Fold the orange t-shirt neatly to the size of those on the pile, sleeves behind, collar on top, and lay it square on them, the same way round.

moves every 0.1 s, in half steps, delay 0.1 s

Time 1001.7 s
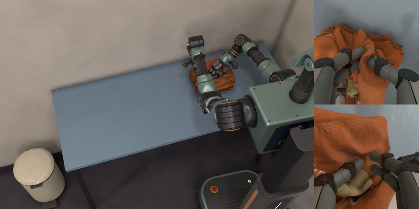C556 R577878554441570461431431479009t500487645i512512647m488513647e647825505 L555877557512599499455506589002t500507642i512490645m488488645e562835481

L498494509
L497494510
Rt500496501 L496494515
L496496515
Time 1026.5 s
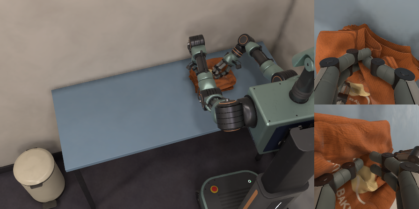C556 R582878554441569459432429479010t500486646i512512647m488513647e649827505 L559878552516597482439524576000t500501641i512499643m488489646e562832484

L494490511496504499500
L493490512497506498500
L493486512497506498500
L493484512497506498500
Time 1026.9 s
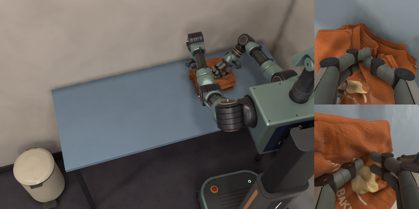C556 R582878554441569459432429479010t500486646i512512647m488513647e649827505 L557877554517596479442527577000t500501641i512499643m488489646e561828488

L493480509498508496500
L493476509498510496500
L490476510498510496500
L490480510500510497500
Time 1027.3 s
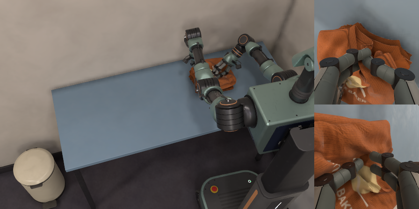C556 R582878554441569459432429479010t500486646i512512647m488513647e649827505 L556873557518595476447530579000t500501641i512499643m488489646e558822492

L491484508501508498500
L494484508503506500500i500509496
L492486507504504501500m500519491
L492488507506504499500
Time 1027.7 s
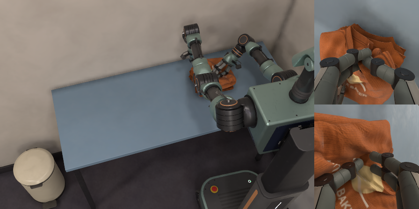C556 R582878554441569459432429479010t500486646i512512647m488513647e649827505 L553870559518595475452531582000t500501641i512499642m488489646e556817495

L495490504506504499500
Rt500496501 L499494502504502501500
hold
L501496498
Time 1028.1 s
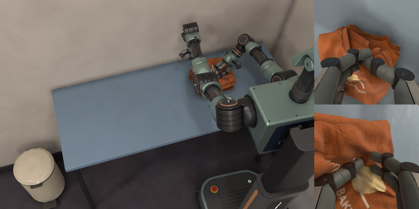C556 R582878554441569459432429479010t500486646i512512647m488513647e649827505 L552868561517596478454528584000t500501641i512500643m488489646e556817495

hold
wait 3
L502500501
L502502504
L501504506
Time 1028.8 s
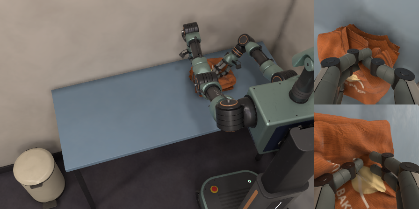C556 R582878554441569459432429479010t500486645i512512647m488513647e649827505 L552868561517596478454527585000t500501641i512500643m488489646e556817495

L502506507503502500500m500520491
L501506508
L503508510504502501500
L501510508
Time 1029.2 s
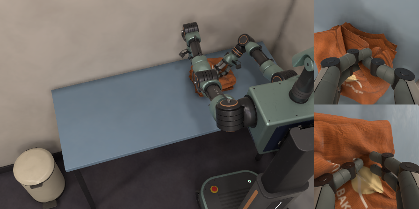C556 R582878554441569459432429479010t500486645i512512647m488513647e649827505 L552870563517596479455527585000t500501641i512500643m488489646e556814496

L502510507504502501500t500486492
L502508507
L504510505504502501500
Rt500497501 L502510504504500501500
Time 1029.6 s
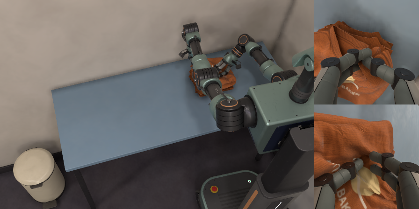C556 R582878554441569459432429479010t500486645i512512647m488513647e649827505 L552873566516597481456524586000t500501641i512500643m488489647e556812498

L502508501504500501500
hold
Li500509495
hold
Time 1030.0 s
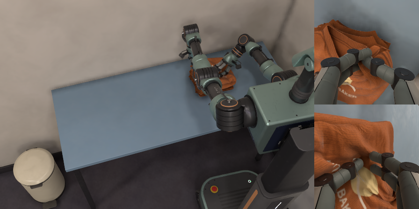C556 R582878554441569459432429479010t500486645i512512647m488513647e649827505 L552875567516597483456522587000t500501641i512500643m488489647e556812498

hold
hold
hold
L501496493
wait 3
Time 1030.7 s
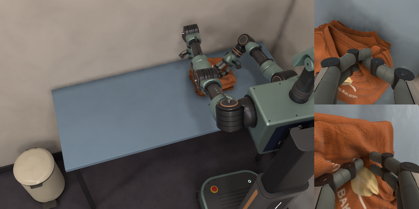C556 R582878554441569459432429479010t500486645i512512647m488513647e649827505 L552875566516597483456522587000t500501641i512500643m488489647e556813497

L495502496504500501500
L492508494507500501500
R502496497 L490510490509498502500
R502490497t500496501i500501500m500501500 L492506491506498502500
